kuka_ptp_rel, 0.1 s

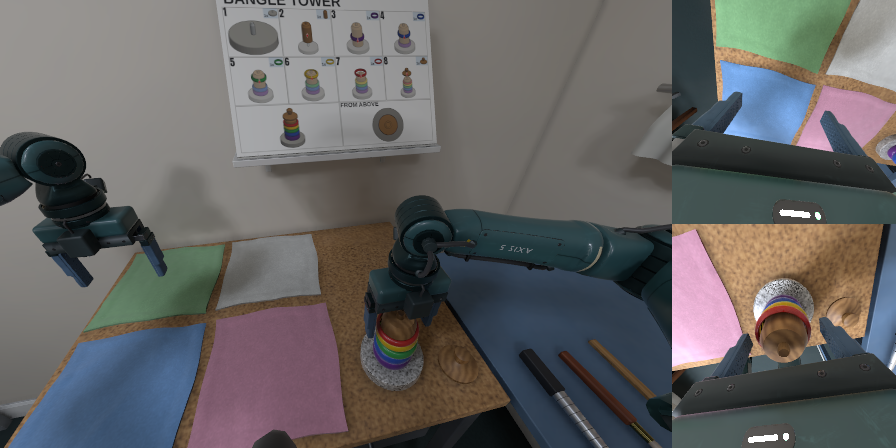R joints 75 52 -76 128 -96 97 -105, 348 -179 915, 0 0 -100, 0 -100 0, 94. L joints 94 51 -86 90 92 -97 39, 502 284 981, 0 0 -100, 0 -100 0, 110. Torso joints 362. Base. Head -12 35. Camera 116 -18 1307, 80 -17 -57, -21 -98 0

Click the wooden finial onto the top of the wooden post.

R: PTP_REL {A1 1.50, A2 -0.05, A3 1.29, A4 -0.06, A5 2.27, A6 1.38, A7 0.18}
